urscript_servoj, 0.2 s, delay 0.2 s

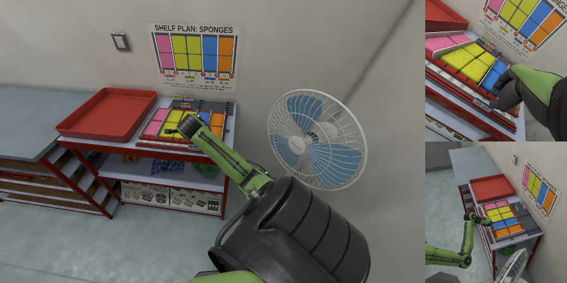R joints 16 33 108 -97 53, 520 -411 82, 8 -7 -99, 59 -80 10, 13, tips 15 33 124, 24 61 125, 7 61 125, -10 40 66. Torso joints 716. Base. Head -49 46. Camera 103 -61 617, 46 -52 -72, -75 -66 0
servoj([0.2804, 0.5800, 1.8901, -1.6905, 0.9218])
rq_move(221)
set_thumb([0.015, 0.033, 0.124])
set_index([0.024, 0.061, 0.125])
set_middle([0.007, 0.061, 0.125])
set_ring([-0.010, 0.040, 0.066])
set_torso([0.716])
set_base([0.000, 0.000, 0.0000])
set_head([-0.8508, 0.7982])

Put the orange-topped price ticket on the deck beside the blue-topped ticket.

servoj([0.2853, 0.5761, 1.8836, -1.6898, 0.9169])
rq_move(220)
set_thumb([0.015, 0.032, 0.124])
set_middle([0.006, 0.061, 0.125])
set_base([0.003, 0.000, -0.0002])
set_head([-0.8498, 0.7982])
